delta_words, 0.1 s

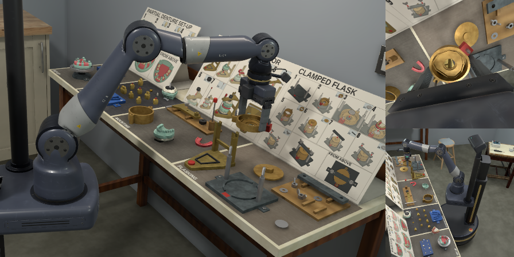R 232 540 1314, 0 100 0, 53 0 -85, 89. Base. Camera 690, 4 41 91, 99 -10 0

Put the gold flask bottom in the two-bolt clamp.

R left 3 up 3 near 13 cw 9 close 10 B500500500
